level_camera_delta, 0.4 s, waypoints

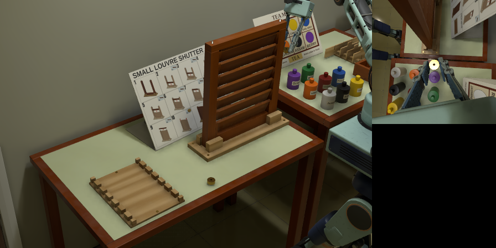R 405 891 1926, -25 90 -35, -82 -1 58, 27. Base. Camera 1169, 0 55 84, 100 -1 0

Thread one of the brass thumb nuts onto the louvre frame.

R520454475504447497494 B500500500
